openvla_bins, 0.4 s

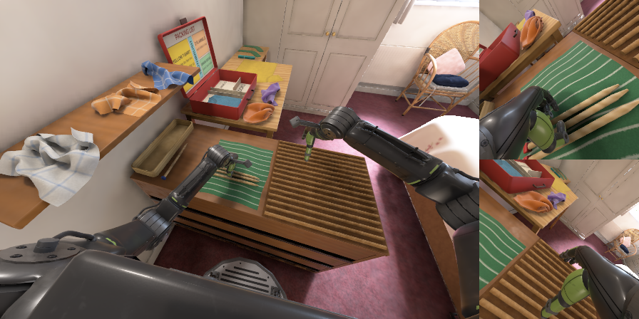R 259 -48 625, 0 64 77, 21 -75 63, 96, tips 15 -12 123, 21 106 124, 4 106 125, -13 107 122, -28 104 102. L -34 55 759, -2 70 72, -27 69 -67, 11, tips 17 -29 107, 17 -65 108, 6 -43 73, -10 -41 63, -22 -40 57. Base. Head 12 50. Camera 1316, 0 -64 -77

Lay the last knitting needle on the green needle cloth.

128 128 128 128 128 128 255 128 128 128 128 128 128 128 128 128 128 128 128 128 128 128 128 124 124 128 128 128 30 128 128 128 128 128 128 128 128 128 128 128 130 129 129 129 128 128 128 128 128
